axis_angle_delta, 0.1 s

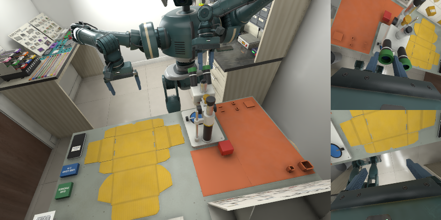R 320 -358 245, 0 0 -100, 0 -100 0, 110. L 304 15 266, 50 -12 -86, 8 -98 18, 38. Base. Camera 897 -207 667, -69 0 -73, 15 98 -14

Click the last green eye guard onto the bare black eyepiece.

right position: 0.0 0.0 0.0
left position: -0.3 0.1 0.2; rotation: 0.10 -0.99 -0.08 0.1; gripper: 0.0
